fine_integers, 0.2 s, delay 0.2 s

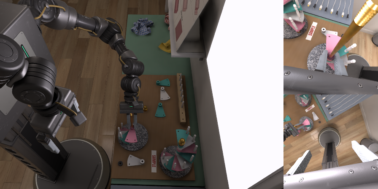R 369 -118 575, 0 0 -100, 0 -100 0, 110. L 449 153 126, 21 -64 -74, -95 -32 0, 18. Base. Camera 651 -323 1140, -17 54 -82, 96 29 -1
36877,-11771,57511,31414,-9,-7,11000,44936,15274,12567,21036,-15163,8115,1840,0,0,0

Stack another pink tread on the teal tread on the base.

36871,-11754,57517,31416,-9,-4,11000,44950,15280,12545,21039,-15165,8120,3240,-17,1,3
